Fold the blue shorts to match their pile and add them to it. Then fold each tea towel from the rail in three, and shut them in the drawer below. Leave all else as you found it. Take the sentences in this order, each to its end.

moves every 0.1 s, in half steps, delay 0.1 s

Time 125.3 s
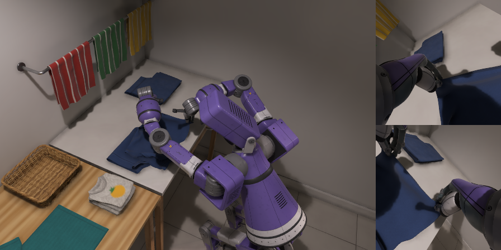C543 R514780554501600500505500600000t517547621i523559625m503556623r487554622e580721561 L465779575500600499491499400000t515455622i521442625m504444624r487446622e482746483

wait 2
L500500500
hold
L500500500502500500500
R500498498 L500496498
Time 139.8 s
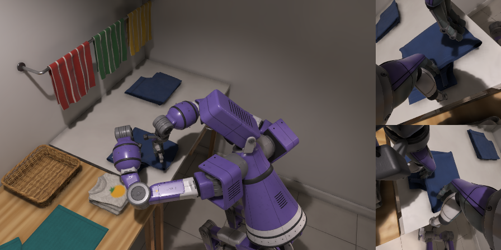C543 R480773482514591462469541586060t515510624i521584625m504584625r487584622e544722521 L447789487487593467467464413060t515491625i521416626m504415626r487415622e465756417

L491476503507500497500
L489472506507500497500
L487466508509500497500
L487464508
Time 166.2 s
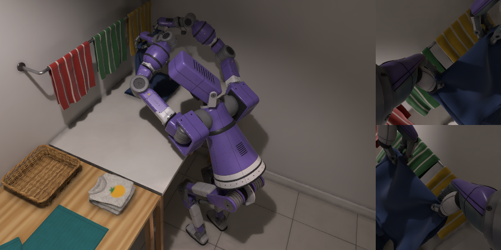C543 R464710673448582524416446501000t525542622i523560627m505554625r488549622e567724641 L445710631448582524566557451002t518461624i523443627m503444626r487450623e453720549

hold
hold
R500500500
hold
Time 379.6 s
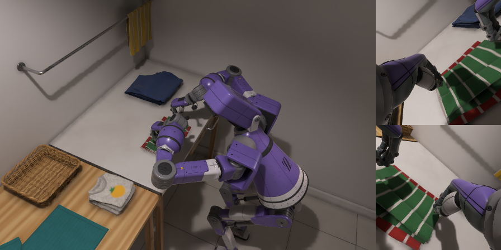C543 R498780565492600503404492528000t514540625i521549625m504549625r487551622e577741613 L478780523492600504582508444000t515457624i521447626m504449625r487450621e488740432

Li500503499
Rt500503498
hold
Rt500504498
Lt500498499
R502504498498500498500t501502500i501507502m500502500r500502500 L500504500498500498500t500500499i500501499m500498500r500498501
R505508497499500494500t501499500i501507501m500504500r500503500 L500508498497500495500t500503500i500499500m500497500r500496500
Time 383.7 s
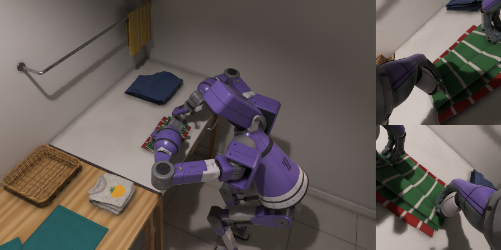C543 R504794563508600496405509530000t515546619i521557623m504559623r487559622e576745613 L481794521507600496584492446010t516463622i521439624m504437624r487438621e487744434

Rt499489504i500504502m500502502r500504500 Lt501493498i500504499m500502500r500503500
Lt500501500i500501500m500499500r501500500
Lt500493498i500504499m500503499r500502500
Rt500497501 Lt499506502i500498501m500501501r500498500
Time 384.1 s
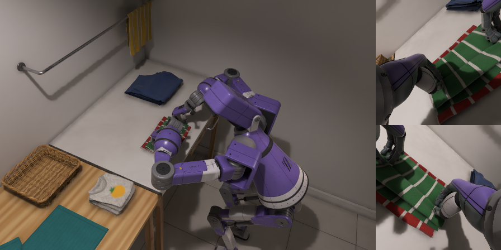C543 R504794563508600496405509530009t515536624i521560625m504561625r487560622e576745613 L481794521507600496584492446006t516461622i521440624m504438625r487441621e487744434

Lt500501500i500501500m500501500r500502500
Lt499506502i500499501m500500501r500498500
hold
Lt500503501
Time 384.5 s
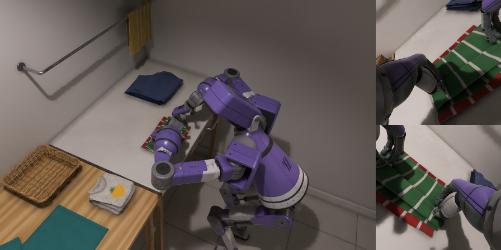C543 R504794563508600496405509530013t515533624i521560625m504561625r487562622e576745613 L481794521507600496584492446011t515465624i521440625m504439625r487440621e487744434

hold
Rt500497500i500503500m500503500r500503500 Lt500503500i500497500m500497500r500496500
R502500498499500496500 L502500498499500496500t500504500i500496500m500496500
R502500498497500493500t500497500i500503500m500503500 L504500499497500493500t500503500i500497500m500497500
R502500498495500493500t501496500i500504500m500503500r500503500 L504500499495500491500t500504500i500496500m500496500r500497500
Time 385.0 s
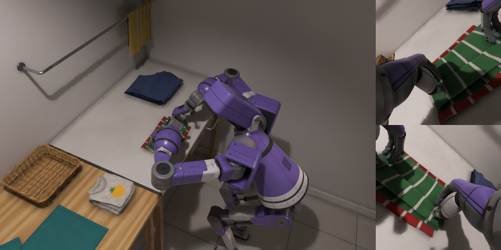C543 R504794563510599496405511530018t514531624i521563625m504563625r487564622e575745613 L481794521509599496583490446018t515470624i521436625m504436626r487436621e487744434

R504500499495500493500m500503500 L504500499497500491500
R504500499497500491500t500495500i500504500m500504500r500504500 L505500497497500491500t500505500i500496500m500496500r500496500
R504500499497500491500t500497500 L505502497497500491500t500503500
R502500498497500491500t500495500i500504500m500505500r500505500 L504500499495502493500t500504500i500496500m500496500r500495500
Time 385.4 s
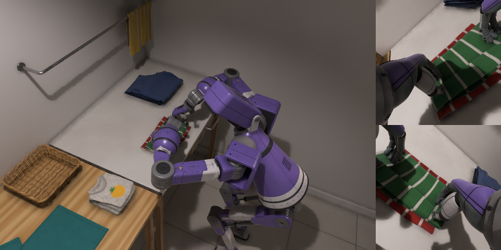C543 R505794562515599493406517529026t515526625i521567625m504568625r487568622e575745613 L482794521515599493582484446027t515474624i521432625m504432626r487432621e487744435

R502500500497500493500 L504500499495502493500
R502500500m500502500 L502500498r500498500
R502502498t500499500i500501500
L500504500
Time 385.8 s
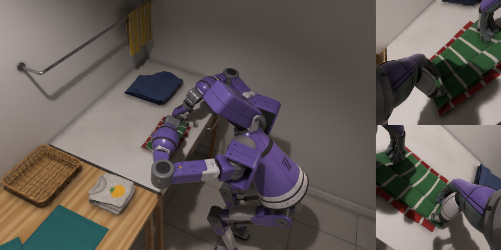C543 R506794562519598491406520529034t515522624i521571625m504571625r487572622e574745612 L483794520519598491581479446033t514477624i521429625m504429626r487428622e487744435

R500502500 L500504500
R500502500
hold
hold
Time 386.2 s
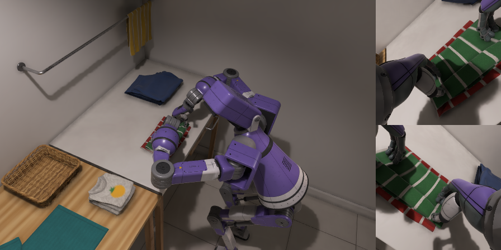C543 R506795562519598491406520529034t515522624i521571625m504571625r487572622e574745612 L483795520519598491581479446033t514477624i521429625m504429626r487428622e487744435

hold
R502500500t500502500i500499500m500499500r501499500 L502500498t501498500i500501500m500502500r500501500
R502500498t500506499i500498500r501494500 Lt501494499i500503499m500502499r500507500
R504500499t501518496i500491498m500495499r500494500 L502500498t501485497i500508499m500505499
Rt503528491i500484496m500491497r500495500 Lt502477493i499513497m500507498
R502502498t504531487i499482494m500489496r500497500 L502500500t503470488i499518495m500510497r500503500
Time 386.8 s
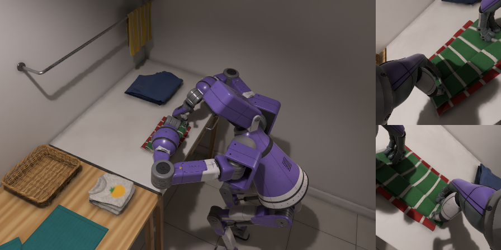C543 R506795562519598491406520529024t515530623i521568625m504570625r488567622e574745613 L483795520519598491581479446023t515471623i521433625m504431625r487434622e487744435

R502502498t503522490i499486495m500491497r500496500 L504500499t499509503i500497501m500500501
R504500499t502514493m500494499r500496500 Lt498516506i501493503m500497502r500503500
Rt502513494i500487496m500496500r500496500 L502500498502498500500t500505503i500501500m500501501r500505500
R502500500t502513494i500486496m500496500r500496500 Lt502481493i500513496m500507498
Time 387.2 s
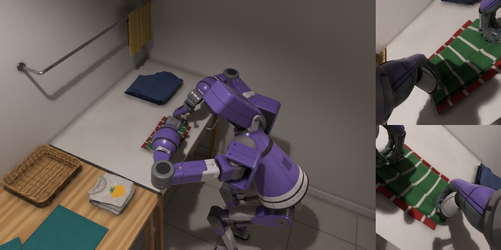C543 R507795561519598491406520529000t516549618i520559623m504558622r488563622e575745613 L484795520519598491581479446012t515464623i521437625m504435625r487437622e487744435

R502500498t502514493i500485495m500495499r500496500 L502500498t500501501i500500501m500501500r500502500
Ri499484495m501495499r500496500 Lt499507503i500498502m500503501
R502500498t502515493i499483494m501494499r500497500 L504500499t500498500i500501500m500501500r500502500
R504500499498500498500t503517492i499482493m501494498r500497500 Lt502480491i499512495m501507497r500503500
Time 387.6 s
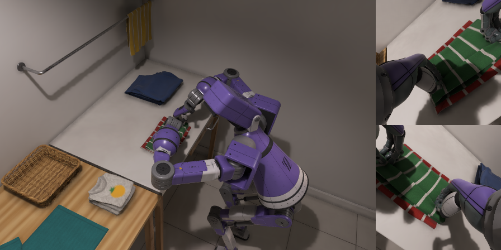C543 R507795561519598491406520529000t516549618i520558624m504556623r488557622e575745613 L485795519519598492582480446008t515463623i521440625m504440625r487441622e487744434

Rt503518491i500482492m500493497r500497500 Lt503475489i499514494m501507497r500504500
R502500500t503520490i500480492m500492497 L502500498t499508503i500496502m500502502r500504500
R502502498t503520489r500498500 Li501495502r500505500
Rm500493497r500498500 Lt501495499i500503499m500501500r500501500
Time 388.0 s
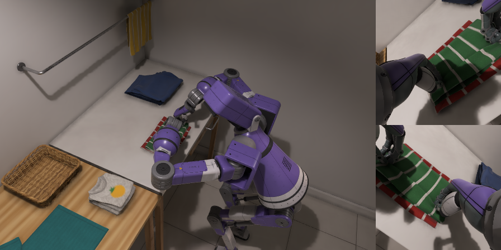C543 R508795561520598490407521529000t518550619i525558625m504553623r488554622e575745613 L485795519519598492582480446001t515459623i520442625m504443625r487445622e487744434

Rt501521488i494480491r500498500 Lt503477490i500514494m500506496r500501500
R500500500m501494497 Lt505466483i499520492m500509495
Rr500499500 Lt504471484
Rt502521488i491484493m501493497r500499500
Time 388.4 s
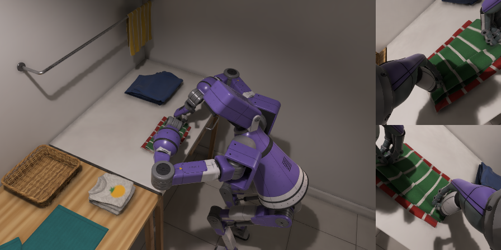C543 R508795561520598491407521529000t518551619i529554624m504552623r488552622e575745613 L485795519519598492582480446000t516457622i521443624m504444624r487447622e487744434

Lt504471484i500519492
Ri493483492r500499500
R502502500500500500500i498480490r500499500 L500502500r500501500
Li496520491m501506497
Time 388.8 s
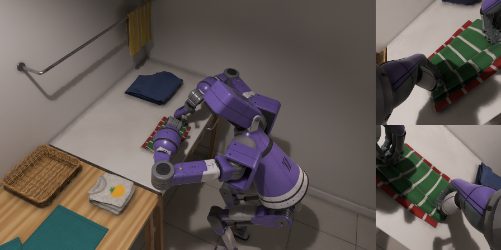C543 R508795561519598491407521529000t516552619i519557625m504552624r488551622e575745613 L485795519519598492582480446000t518454622i524442625m504448623r487447622e487744434

Ri501477490
hold
Li490517493r500501500
Li490516493
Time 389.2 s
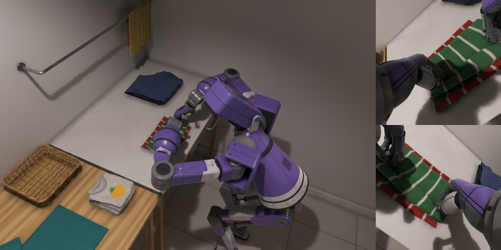C543 R508795561519598491407521529000t515554619i519557626m505550623r488550622e575745613 L485795519519598492582480446000t519451621i530445624m504448623r487448622e487744434

Li493519492
Li497522490
hold
Li490517492m501508497
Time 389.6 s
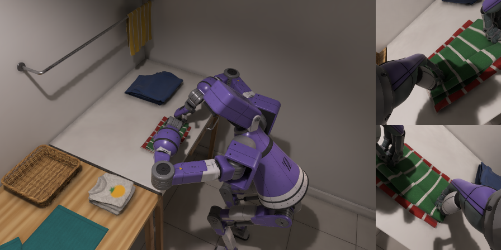C543 R508795561519598491407521529000t515554619i519558626m504550623r488550622e575745613 L485795519519598492582480446000t518450620i529445625m504446624r487449622e487744434

hold
Li493519491
Lt505478487i499522490
hold
